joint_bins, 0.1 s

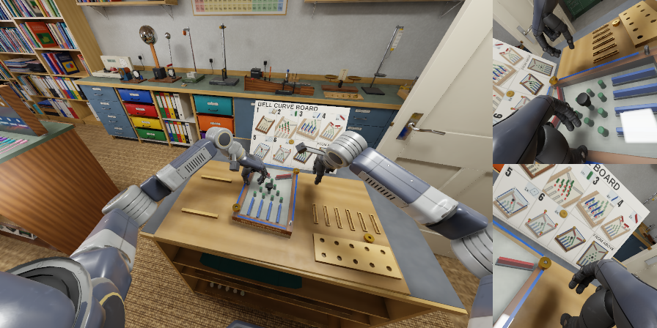R joints 32 81 -78 83 49 -79 55, 614 -147 114, 1 0 -100, 99 -11 1, 39, tips 15 20 124, 24 74 125, 6 74 125, -10 41 66, -22 39 60. L joints 30 68 -64 73 78 -74 -31, 576 86 74, 0 1 -100, -44 90 1, 30, tips 15 -26 124, 23 -70 125, 6 -71 125, -10 -41 65, -21 -39 58. Torso joints 552. Base. Camera 115 17 563, 74 16 -65, 21 -98 0

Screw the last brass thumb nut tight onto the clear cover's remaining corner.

139 126 128 135 136 135 110 103 128 128 128 128 128 128 128 128 128 128 128 128 128 128 128 128 128 128 128 128 128 128 88 128 128 128 128 128 128 128 128 128 128 128 128 128 128 128 129 128 128 128
